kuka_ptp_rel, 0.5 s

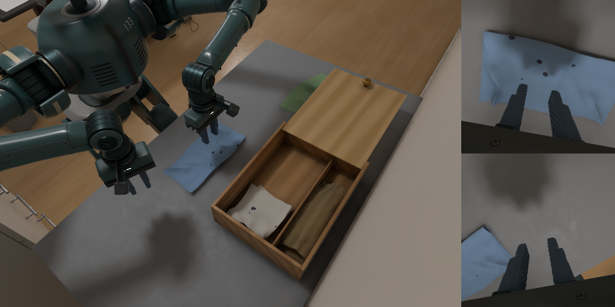R joints 121 54 -114 116 -73 83 82, 398 -221 112, 0 1 -100, -41 -91 -1, 26. L joints 105 19 -102 103 -79 80 81, 407 24 68, 1 1 -100, 0 -100 -1, 30. Torso joints 258. Base. Camera 833 -355 739, -40 43 -80, 79 62 -6

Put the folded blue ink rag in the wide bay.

R: PTP_REL {A1 0.82, A2 1.04, A3 -0.74, A4 -1.46, A5 -0.10, A6 0.89, A7 11.07}
L: PTP_REL {A1 -0.32, A2 -3.87, A3 -0.39, A4 -4.25, A5 -0.20, A6 -0.40, A7 -0.39}
